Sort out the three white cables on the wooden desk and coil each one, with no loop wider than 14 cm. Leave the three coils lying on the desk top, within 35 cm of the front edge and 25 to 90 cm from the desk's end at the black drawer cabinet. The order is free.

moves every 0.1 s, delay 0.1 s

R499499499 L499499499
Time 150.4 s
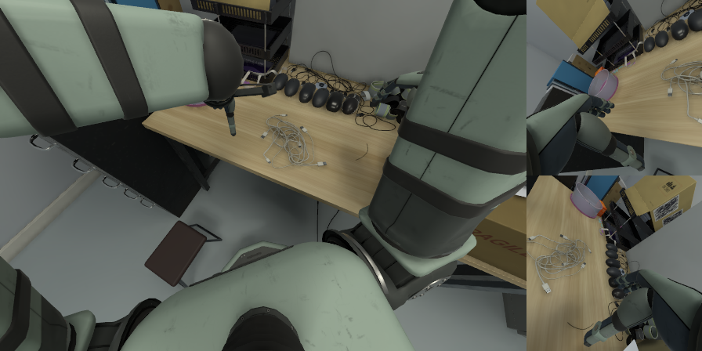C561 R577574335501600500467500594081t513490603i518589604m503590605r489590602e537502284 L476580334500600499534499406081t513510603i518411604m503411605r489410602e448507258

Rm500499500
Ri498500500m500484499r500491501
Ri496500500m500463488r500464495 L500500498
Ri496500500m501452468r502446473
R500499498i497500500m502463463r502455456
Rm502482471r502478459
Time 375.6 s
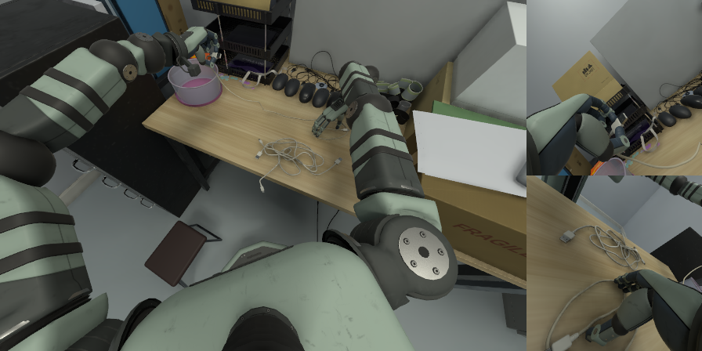C561 R563629372500600492408497460081t513493603i518589604m503590605r490590602e560572329 L466572387540580545471558424005t516474590i516450591m505462553r492463547e411550282

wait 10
Rm499499500
hold
Rm499499501r500498500
hold
hold
Rt500502501
hold
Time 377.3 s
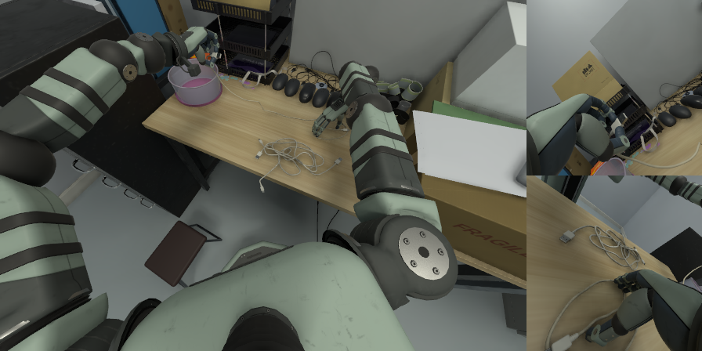C561 R563629372500600492408497460081t513493603i518589604m503590605r490589602e560572329 L466572387540580545471558424005t516474590i516450591m505462553r492463547e411550282

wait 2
Rr499500500
Rt500501500
hold
Rm500499500r500500501
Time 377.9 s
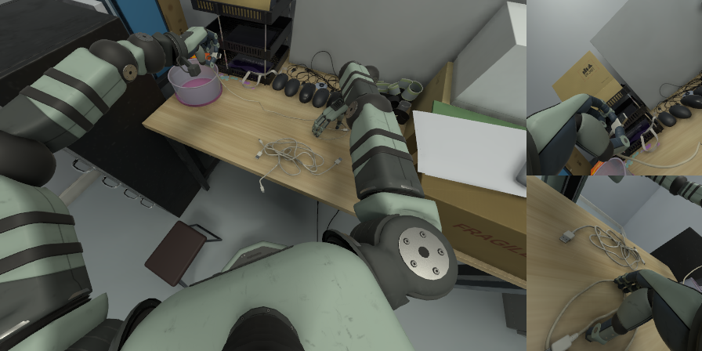C561 R563629372500600492408497460081t513493603i518589604m503590605r489590602e560572329 L466572387540580545471558424005t516474590i516450591m505462553r492463547e411550282

hold
hold
hold
hold
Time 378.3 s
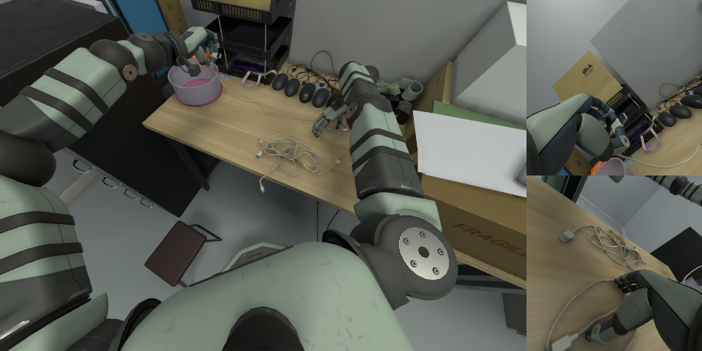C561 R563629372500600492408497460081t513493603i518589604m504590605r489590603e560572329 L466572387540580545471558424005t516474590i516450591m505462553r492463547e411550282

hold
Rm499499501
Rr500500499
Rr500501499
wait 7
Rr500500501
hold
hold
hold
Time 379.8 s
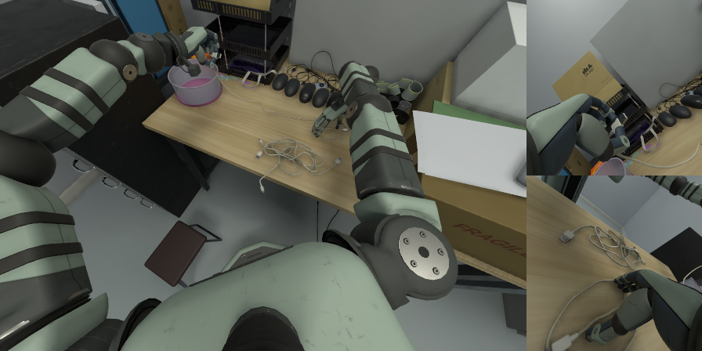C561 R563629372500600492408497460081t513493603i518589604m503590605r490590603e560572329 L466572387540580545471558424005t516474590i516450591m505462553r492463547e411550282

hold
hold
Rr500500499
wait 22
Rm499499500
hold
hold
hold
Rr500500501
Ri499500500
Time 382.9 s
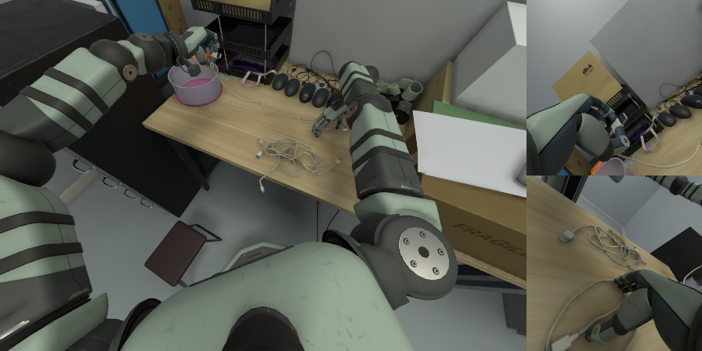C561 R563629372500600492408497460081t513493603i518590604m503590605r490590603e559572329 L466572387540580545471558424005t516474590i516450591m505462553r492463547e411550282

hold
hold
Ri500499500
Rr500499500
Rm499499501
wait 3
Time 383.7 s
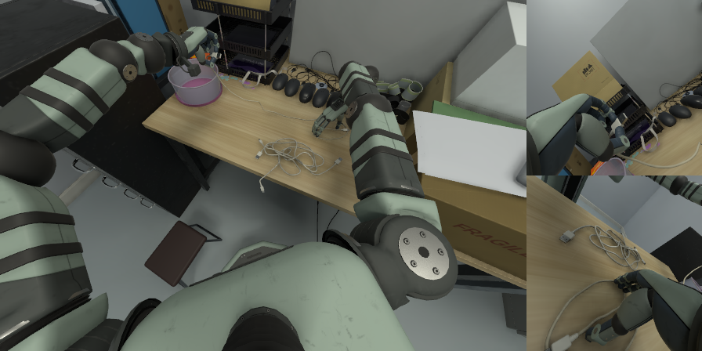C561 R563629372500600492408497460081t513493603i518589604m503590605r490590602e559572329 L466572387540580545471558424005t516474590i516450591m505462553r492463547e411550282

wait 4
Rr500500499
hold
Rm499500501
hold
Rr500500501
hold
hold
hold
Rt501501500
